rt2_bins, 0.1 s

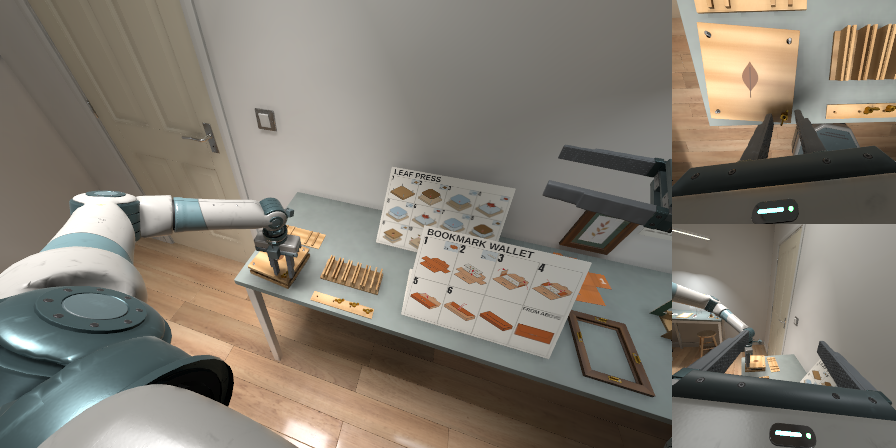R 658 -60 574, 11 99 -10, 99 -11 0, 128. L 496 487 75, 0 0 -100, 35 -94 0, 40. Base. Camera 125 46 833, 60 39 -70, 54 -84 0

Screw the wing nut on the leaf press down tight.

0 128 128 128 128 128 128 0 128 128 128 128 128 170 175 128 128 128
